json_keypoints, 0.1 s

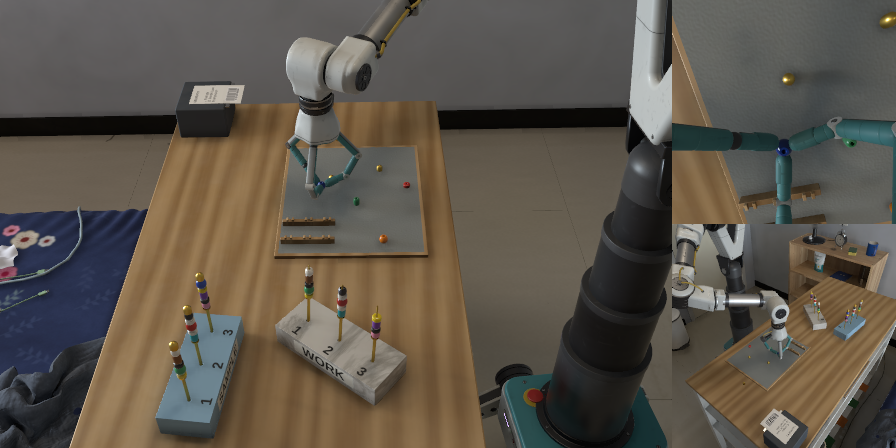R 509 -284 817, 0 0 -100, -66 75 0, 11, tips 0 -12 167, 10 6 167, -10 6 167. Base. Camera 552 836 1729, -5 -75 -66, -100 9 -4
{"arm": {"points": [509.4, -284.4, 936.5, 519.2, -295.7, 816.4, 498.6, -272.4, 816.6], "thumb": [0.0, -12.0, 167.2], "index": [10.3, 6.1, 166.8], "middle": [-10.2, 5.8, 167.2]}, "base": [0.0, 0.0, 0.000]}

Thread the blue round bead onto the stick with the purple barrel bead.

{"arm": {"points": [503.8, -234.4, 956.2, 510.3, -241.0, 836.1, 495.9, -227.1, 836.2], "thumb": [0.0, -10.5, 166.6], "index": [8.5, 5.1, 165.8], "middle": [-7.3, 5.0, 165.7]}}
